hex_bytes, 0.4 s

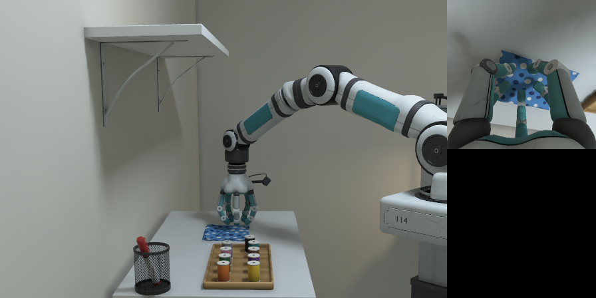R 37 425 1673, 0 100 -1, -64 -1 -77, 46, tips 0 -31 147, 29 -10 146, 18 25 147, -18 25 146, -29 -10 146. Camera 1410, 0 12 99, 100 2 0

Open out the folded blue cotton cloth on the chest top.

8087F8907800800800B4B800800800800800800800800800800800800800800800
